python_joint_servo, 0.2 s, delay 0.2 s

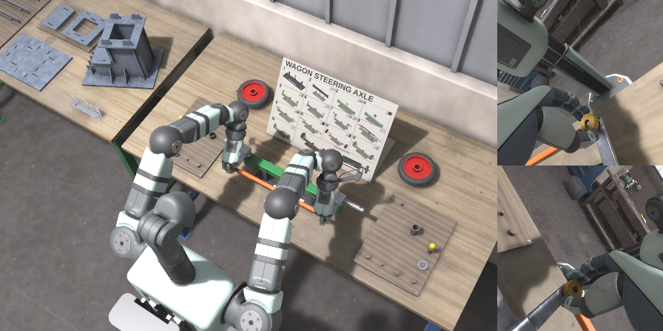R joints 122 -15 4 64 67 -94 111, 484 -185 116, 4 0 -100, -97 -26 -4, 23, tips 12 20 105, 20 55 105, 5 56 105, -8 36 47. L joints 128 6 8 73 -18 -89 -143, 487 177 121, 3 1 -100, 97 25 3, 24, tips 12 -21 104, 20 -57 105, 6 -57 105, -8 -36 47. Torso joints 706. Base. Camera -189 -553 1743, 37 36 -86, 55 -83 -11
right.servo_j([2.131, -0.264, 0.071, 1.121, 1.177, -1.632, 1.931])
right.gripper.move(0.023)
right.move_thumb(0.012, 0.020, 0.105)
right.move_index(0.020, 0.055, 0.105)
right.move_middle(0.005, 0.056, 0.105)
right.move_ring(-0.008, 0.036, 0.047)
left.servo_j([2.233, 0.098, 0.147, 1.272, -0.321, -1.557, -2.501])
left.gripper.move(0.024)
left.move_thumb(0.012, -0.021, 0.104)
left.move_index(0.020, -0.057, 0.105)
left.move_middle(0.006, -0.057, 0.105)
left.move_ring(-0.008, -0.036, 0.047)
torso.move(0.706)
base.move(0.000, 0.000, 0.000)

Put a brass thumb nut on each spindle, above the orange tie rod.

right.servo_j([2.130, -0.263, 0.072, 1.122, 1.178, -1.631, 1.930])
right.gripper.move(0.038)
right.move_thumb(0.012, 0.012, 0.104)
right.move_index(0.020, 0.064, 0.105)
right.move_middle(0.005, 0.065, 0.105)
right.move_ring(-0.008, 0.035, 0.050)
left.gripper.move(0.039)
left.move_thumb(0.012, -0.013, 0.104)
left.move_index(0.020, -0.065, 0.105)
left.move_middle(0.006, -0.066, 0.105)
left.move_ring(-0.008, -0.034, 0.051)
